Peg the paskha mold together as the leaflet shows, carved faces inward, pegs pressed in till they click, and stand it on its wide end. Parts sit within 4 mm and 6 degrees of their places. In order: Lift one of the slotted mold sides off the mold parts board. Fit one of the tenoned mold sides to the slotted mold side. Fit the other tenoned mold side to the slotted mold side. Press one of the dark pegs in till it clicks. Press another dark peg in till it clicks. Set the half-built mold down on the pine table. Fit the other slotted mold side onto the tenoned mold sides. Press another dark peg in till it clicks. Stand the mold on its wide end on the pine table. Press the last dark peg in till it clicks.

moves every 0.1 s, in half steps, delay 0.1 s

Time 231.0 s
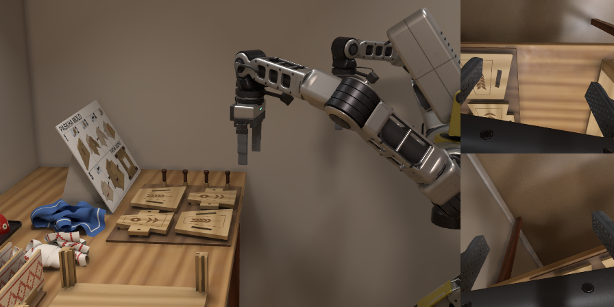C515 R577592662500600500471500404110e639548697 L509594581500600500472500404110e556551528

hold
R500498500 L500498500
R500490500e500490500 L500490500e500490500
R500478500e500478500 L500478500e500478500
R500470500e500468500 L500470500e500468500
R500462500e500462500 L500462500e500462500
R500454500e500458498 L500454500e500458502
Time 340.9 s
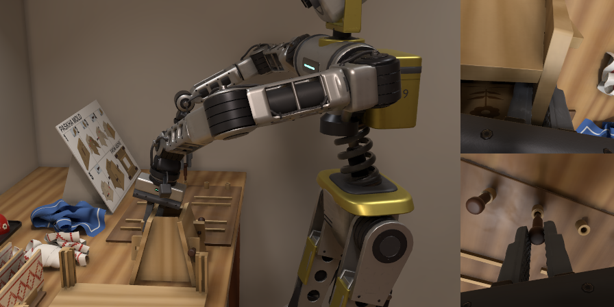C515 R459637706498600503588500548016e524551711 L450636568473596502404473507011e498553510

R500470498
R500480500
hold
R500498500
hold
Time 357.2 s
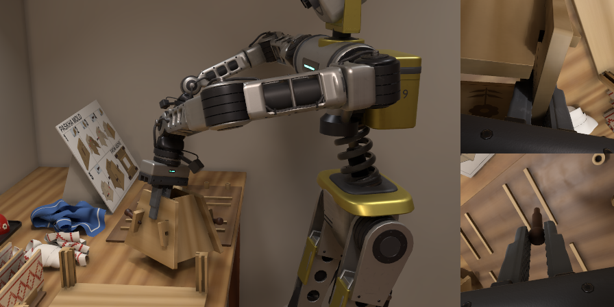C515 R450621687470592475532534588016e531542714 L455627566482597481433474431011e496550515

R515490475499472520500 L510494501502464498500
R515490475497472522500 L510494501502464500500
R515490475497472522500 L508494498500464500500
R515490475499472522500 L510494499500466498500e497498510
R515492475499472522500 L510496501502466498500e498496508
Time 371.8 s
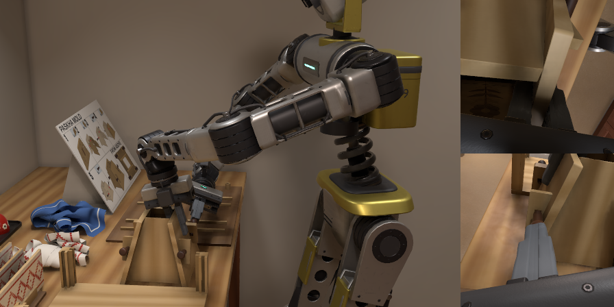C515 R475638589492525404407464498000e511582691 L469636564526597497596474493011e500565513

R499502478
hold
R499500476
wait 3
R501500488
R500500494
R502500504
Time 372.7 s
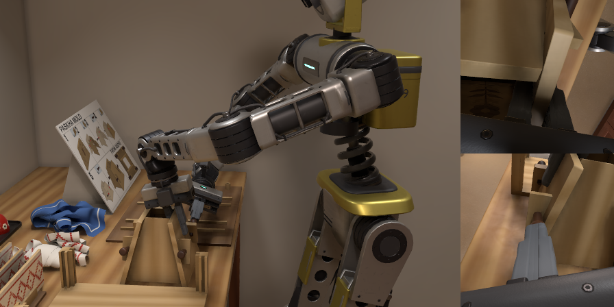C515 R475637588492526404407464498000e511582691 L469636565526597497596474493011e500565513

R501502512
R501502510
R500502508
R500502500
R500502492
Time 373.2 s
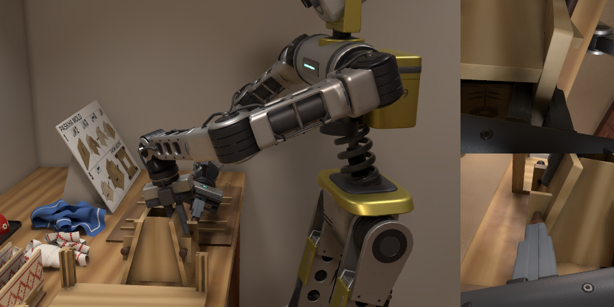C515 R475637591492525404407464498000e512581692 L469636566526597498596474493011e500565514

R501502486
R499502480
R499502478
R499502476
R499502476
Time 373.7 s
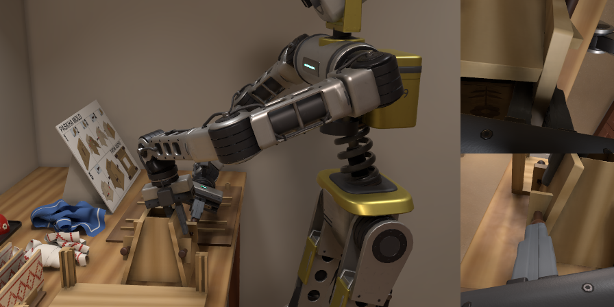C515 R475638589492526404407464498000e512582691 L469636565526597498596474493011e500565513

R501500474
hold
R501502478
hold
R501504480
R499504480
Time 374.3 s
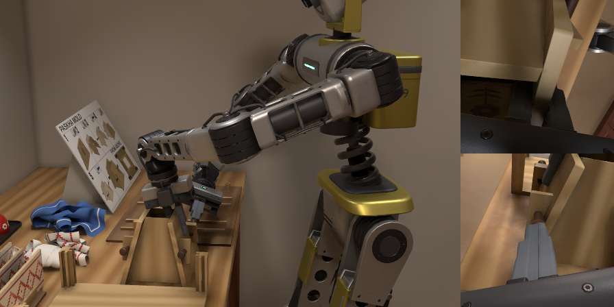C515 R475638589492526404407464498000e512582691 L469636565526597497596474493011e500565513

hold
R497500478
hold
R499498478
R501498478
hold
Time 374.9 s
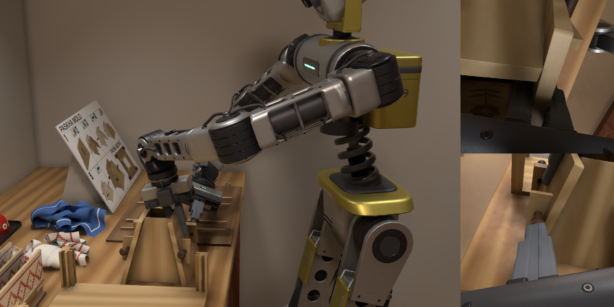C515 R475638589492526404407464498000e511582691 L469636565526597497596474493011e500565513

hold
R501500484
R500500492
R502498506
R501496522e501486512
R502494532
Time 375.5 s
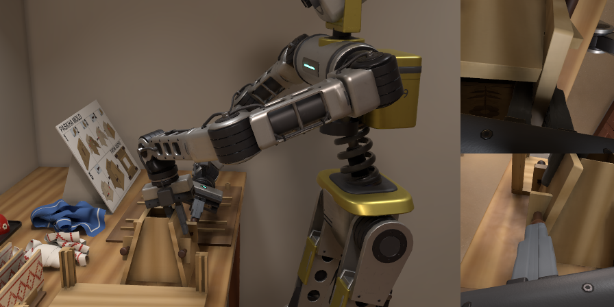C515 R475637590492526404407464498000e512582692 L469636566526597498596474493011e500565513

R502494540
R502494534
R501494524
R501498512
hold
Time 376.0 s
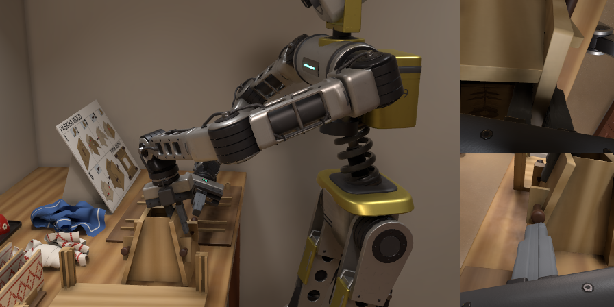C515 R476636598492525404407464498000e514577697 L469636567526597498596474493011e500565514

R500500502
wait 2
L500500500
L500500498
hold
L500500496
L500498496
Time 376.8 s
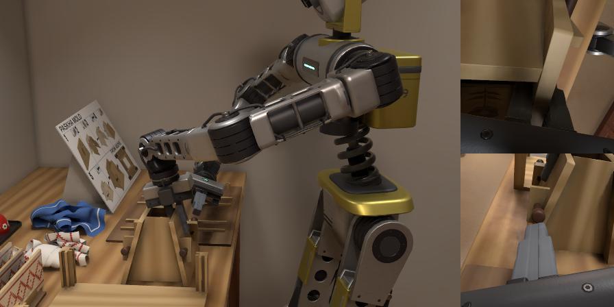C515 R476636598492525404407464498000e514577697 L469636567526597498596474493011e500565514

L500498496500502500500
hold
L500498498500500500500
hold
hold
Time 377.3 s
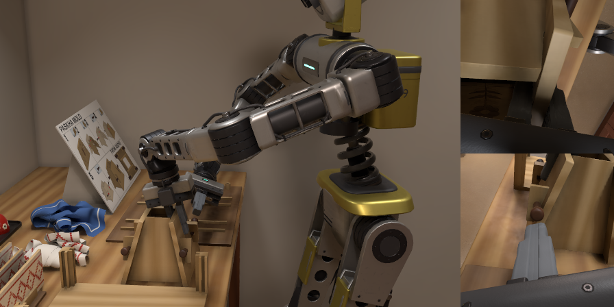C515 R476636598492525404407464498000e514577697 L469636566525597498596474492011e500565513

L500502502500500498523
hold
hold
hold
L500500498
R502498508 L498490500
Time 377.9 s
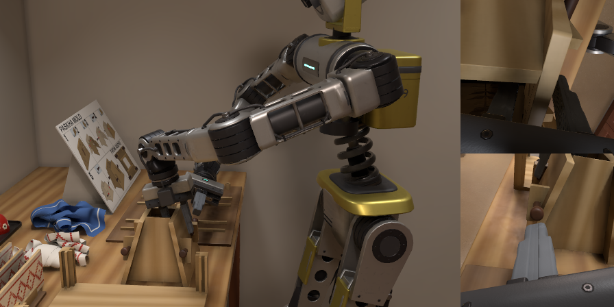C515 R476636598492525404407464498000e514577697 L469636566526596498596474493034e500565514

R501496518 L494478500
R502492532 L488460501e492474500
R504488540 L484446501e490466499
R504486548 L484436501
R503486552 L484432501
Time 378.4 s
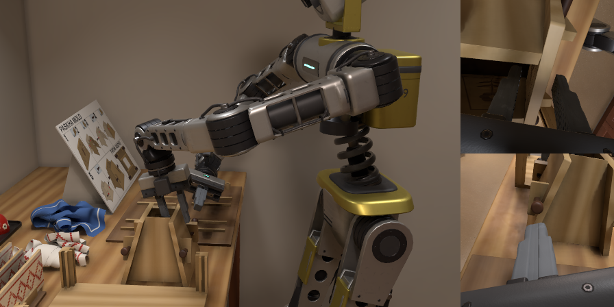C515 R476634605492526404407464498000e516574700 L467628566526597498596474493034e499561513

R503486554 L482430501
R503486554 L480432503
R503486552 L482436503
R504488546 L484442501
R502492534 L488454501
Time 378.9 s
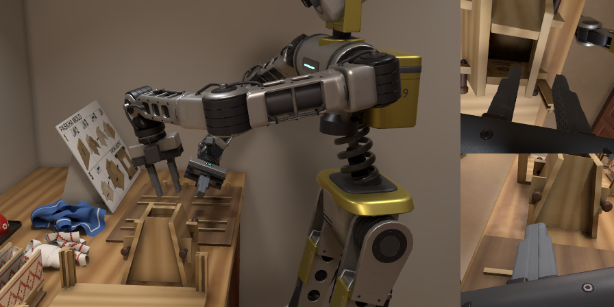C515 R477630619492526404407464498000e521566706 L462610566526596498596474493034e496552514

R501494522 L492470502
R501496510 L496486500
R500500504
hold
hold
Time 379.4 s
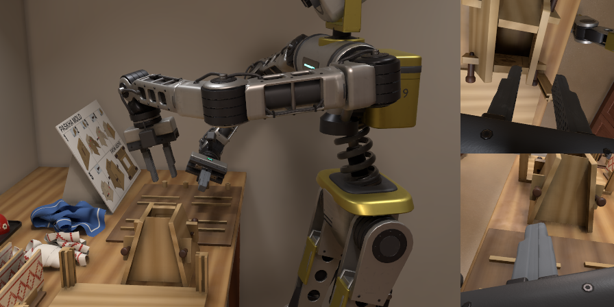C515 R478629625492526404407464498000e523563708 L460603567526596498596474493034e496548515

R500500498500500500540
hold
hold
hold
hold
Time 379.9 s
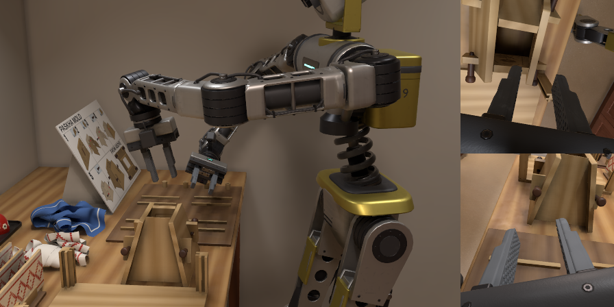C515 R478629625492525404407464498040e523563707 L460603567526596498596474493034e496549515

hold
hold
hold
hold
hold
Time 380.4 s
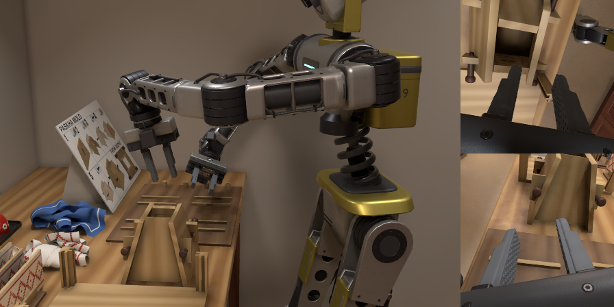C515 R478629625492525404407464498040e523563707 L460603567526596498596474493034e496549515

hold
hold
hold
hold
hold
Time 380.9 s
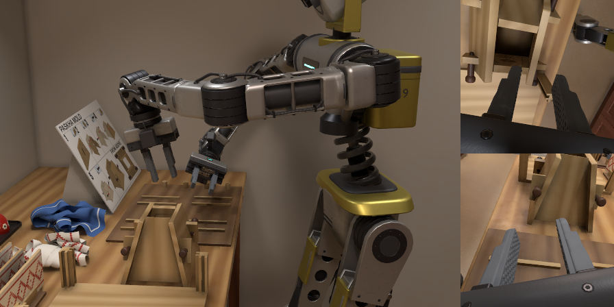C515 R478629625492525404407464498040e523563707 L460603567526596498596474493034e496549515

done
